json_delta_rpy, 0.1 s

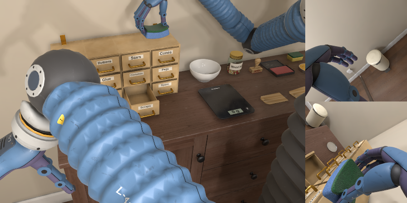R 368 -673 329, 6 -12 -99, 99 11 5, 85, tips 15 -10 141, 23 91 142, 6 90 142, -10 85 138. L 799 -14 350, 0 0 -100, -100 0 0, 116, tips 15 27 139, 23 -111 142, 6 -111 142, -10 -112 137. Camera 684 309 753, -24 -76 -60, -95 30 0

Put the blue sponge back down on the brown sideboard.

{"right": {"position": {"x": -0.3, "y": 25.6, "z": -3.8}, "rotation": {"roll": 2.3, "pitch": 0.2, "yaw": 0.8}, "grip": 0.61}, "left": {"position": {"x": 0.0, "y": -0.1, "z": 0.0}}}
